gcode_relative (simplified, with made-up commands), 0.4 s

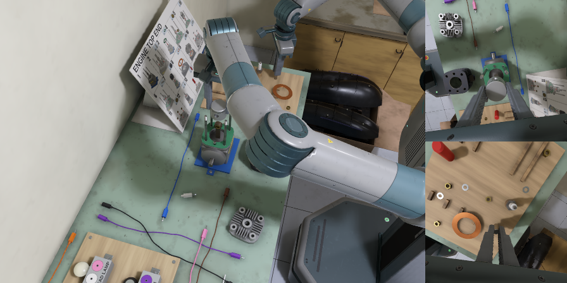R 538 -359 872, 0 0 -100, 39 -92 0, 10. L 657 28 1060, 0 0 -100, 100 -2 0, 45. Base. Camera 466 737 1924, 16 -55 -82, -96 -29 0

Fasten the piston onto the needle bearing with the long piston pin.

T1 G91 G1 X0.0 Y0.0 Z0.0 A0.0 B0.0 C0.0 S0.3
T2 G91 G1 X-0.6 Y0.2 Z-16.5 A-0.3 B0.2 C0.2 S35.3
